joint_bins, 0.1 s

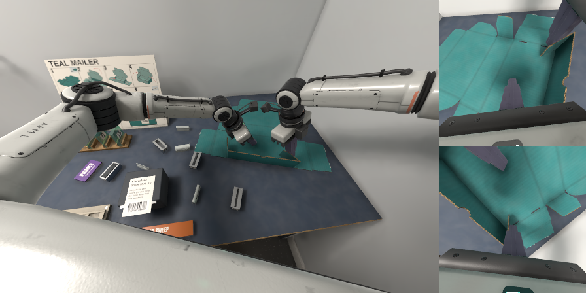R joints 100 18 -120 81 94 -83 12, 511 -182 52, 1 -34 -94, 75 -61 23, 0. L joints 79 21 -100 80 80 -40 2, 569 -42 19, 29 -50 -81, -87 -50 -1, 0. Torso joints 345. Base. Head 12 52. Camera 140 16 507, 60 13 -79, 21 -98 0

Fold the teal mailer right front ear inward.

127 127 129 131 127 128 122 0 128 128 128 128 128 128 128 0 128 128 128 128 128 128
